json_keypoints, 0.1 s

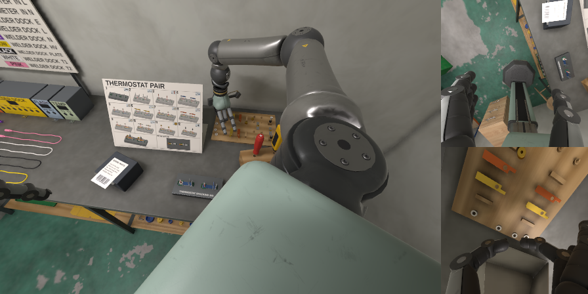R 490 -561 74, -2 2 -100, -90 44 3, 16, tips 0 -18 129, 23 102 129, 0 16 131, -23 98 134. L 398 102 403, 0 0 -100, 0 -100 0, 126, tips 0 76 145, 23 -74 147, 0 -74 147, -23 -74 147. Base. Head -52 52. Camera 100 -61 671, 38 -48 -79, -79 -62 0
{"right": {"points": [492.4, -563.0, 193.6, 506.1, -568.5, 73.1, 473.6, -552.6, 74.1], "thumb": [0.0, -18.0, 128.9], "index": [23.0, 102.1, 129.3], "middle": [0.0, 15.9, 130.7], "ring": [-23.0, 97.6, 133.5]}, "left": {"points": [398.3, 101.7, 523.3, 398.0, 28.7, 403.2, 398.0, 174.8, 403.4], "thumb": [0.0, 75.7, 144.9], "index": [23.0, -74.0, 146.6], "middle": [0.0, -74.0, 146.6], "ring": [-23.0, -74.0, 146.6]}, "base": [0.0, 0.0, 0.000], "head": [-0.907, 0.909]}

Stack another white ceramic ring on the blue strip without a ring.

{"right": {"points": [515.7, -574.5, 175.8, 527.6, -584.4, 55.5, 500.7, -560.0, 56.3], "thumb": [0.0, -17.4, 128.9], "index": [23.0, 102.3, 129.1], "middle": [0.0, 16.0, 130.6], "ring": [-23.0, 102.2, 128.8]}, "left": {"points": [398.5, 101.8, 523.2, 398.3, 28.7, 403.2, 398.2, 174.8, 403.2]}, "base": [0.2, 0.2, 0.000]}
